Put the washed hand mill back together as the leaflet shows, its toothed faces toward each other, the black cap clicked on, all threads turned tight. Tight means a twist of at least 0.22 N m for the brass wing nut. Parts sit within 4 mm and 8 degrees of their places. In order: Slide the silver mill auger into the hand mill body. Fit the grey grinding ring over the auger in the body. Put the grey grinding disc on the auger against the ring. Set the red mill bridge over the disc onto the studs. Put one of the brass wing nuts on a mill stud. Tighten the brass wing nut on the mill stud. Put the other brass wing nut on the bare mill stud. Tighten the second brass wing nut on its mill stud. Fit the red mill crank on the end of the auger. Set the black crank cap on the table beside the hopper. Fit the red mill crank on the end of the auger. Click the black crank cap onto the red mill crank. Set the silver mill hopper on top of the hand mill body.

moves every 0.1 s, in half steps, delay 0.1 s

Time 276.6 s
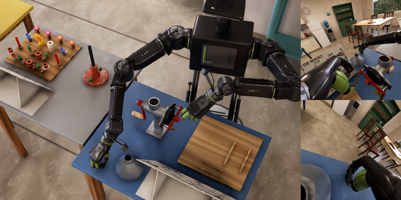C553 R432911468499600497424497435015t515532624i525560625m506563625r490541557l479541552e457849564 L531853495465592520573513567034t515478624i524429625m506429625r490460566l479461560e643821503

R527446566462494485500t504527489i497487495m499487494r499501499
R531452587453492477500t504528489i497486495r499501499
R534462604450488471500m500486494r499502499
R533472613449484469500
R532478617447480466500
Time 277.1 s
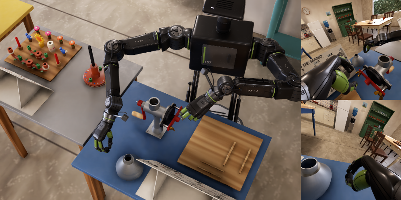C553 R438900485514592465427486433015t515532624i524560625m505563625r490542556l478542551e446847595 L530853496465592520573513567034t515478624i524429625m506429625r490460566l479461560e643821503

R527480608451480469500
R522484583462482475500
R518490560473484481500
R518492550476484484500
R516492549476486484500
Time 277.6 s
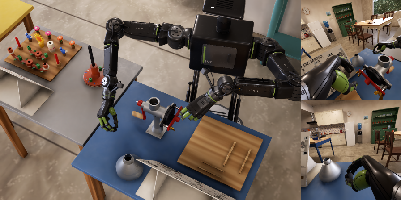C553 R445894508542567439434476429015t515532624i524560625m506564625r490543556l478542551e448842626 L531853496465592520573513567034t515478624i524429625m506429625r490460566l479461560e643822503

R521484565469480478500e516508546 Le496500499
R530474583458468472500
R541462589451460465500
R548456586454460463500
R551456568459464466500e494494491
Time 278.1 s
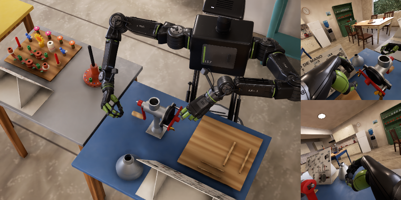C553 R454886529572528436446464424015t515532624i524560625m506564625r490543556l478542551e452844637 L530853496465592520573513567034t515478624i524429625m506429625r490460566l479461560e643822503

R552464550466468472500e488494476
R542476526479478480500e488496476
R529486509490488490500
R518492501
hold
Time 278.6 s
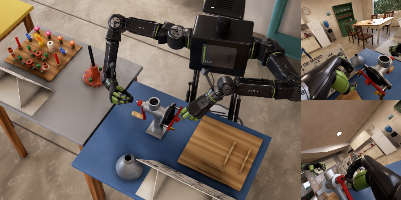C553 R465879538586501449454457422015t515532624i524560625m506564625r490543556l478542551e451843634 L531853495465592520573513567034t515478624i524429625m506429625r490460566l479461560e643822503

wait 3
R502498500
hold
R502498500
hold
hold
R509498497498500498500
R515496495
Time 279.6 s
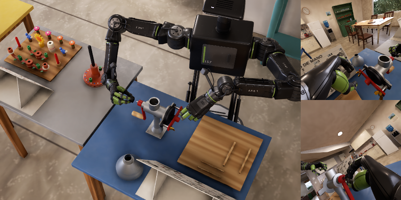C553 R465879538586501449455457422015t515532624i524560625m506564625r490543556l478542551e451843633 L530853495465592520573513567034t515478624i524429625m506429625r490460566l479461560e643822503

R522496492
R524494490500500498500
R522496492
R515498495
hold
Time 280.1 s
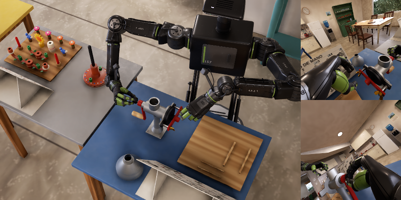C553 R470878535586499450454458422015t515532624i524560625m506564625r490543556l478542551e450843632 L531853495465592520573513567034t515478624i524429625m506429625r490460566l479461560e643822503

hold
hold
R504496501
R506496499
R511496496
R515498495
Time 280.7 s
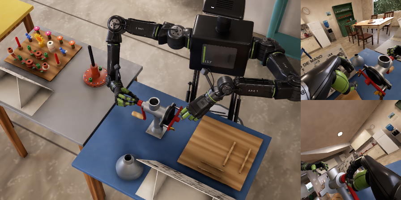C553 R471878535586499449454458422015t515532624i524560625m506564625r490543556l478542551e450843632 L530853495465592520573513567034t515478624i524429625m506429625r490460566l479461560e643822503

R515498495
R518496493
R519496493
R519496493
hold
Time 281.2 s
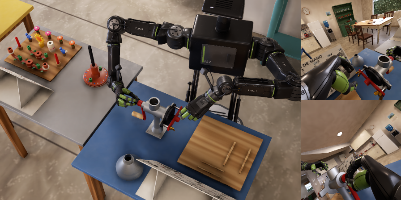C553 R472878534586499449453458422015t515532624i524560625m506563625r490543556l478542551e450843631 L530853496465592520573513567034t515478624i524429625m506429625r490460566l479461560e643822503

hold
R515496497
R511496498
R504496501
R499496504
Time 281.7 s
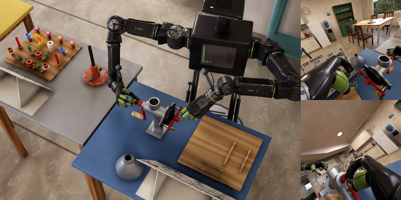C553 R472878534586499449453458422015t515532624i524560625m506563625r490543556l478542551e450843631 L530853496465592520573513567034t515478624i524429625m506429625r490460566l479461560e643822503

R499496504
R497496504
hold
R499498504
hold
hold
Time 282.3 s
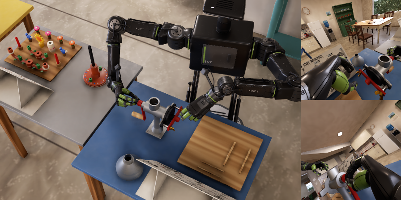C553 R472878534586499450454458422015t515532624i524559625m506563625r490543556l478542551e450843631 L531853495465592520573513567034t515478624i524429625m506429625r490460566l479461560e643822503

Rt503521492i498490496m499489495
Rt501507498i499496499m500496499
Rt500499500i500501500m500501500
Rt500497500i500503500m501503500
Rt500496500i500505500m500505500
